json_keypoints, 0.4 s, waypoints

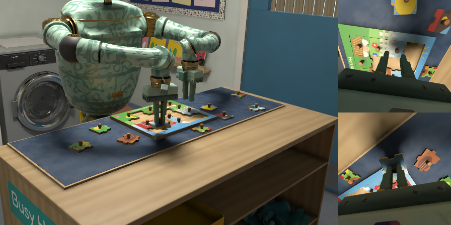R 598 -154 84, 0 0 -100, -37 -93 0, 12. L 485 111 84, 1 0 -100, 99 -11 1, 29. Base. Camera 1514 -1017 560, -67 66 -34, 70 72 3
{"right": {"points": [597.6, -153.2, 204.5, 603.4, -138.8, 84.4, 591.8, -168.2, 84.5]}, "left": {"points": [484.7, 110.8, 204.0, 509.6, 108.6, 84.1, 461.3, 113.8, 83.8]}, "base": [0.0, 0.0, 0.000]}

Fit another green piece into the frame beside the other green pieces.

{"right": {"points": [581.1, -84.1, 204.5, 578.6, -73.3, 84.6, 583.4, -93.2, 84.5]}, "left": {"points": [477.0, 238.9, 203.0, 501.3, 237.1, 83.1, 453.1, 242.4, 83.0]}, "base": [-0.1, -0.1, 0.000]}
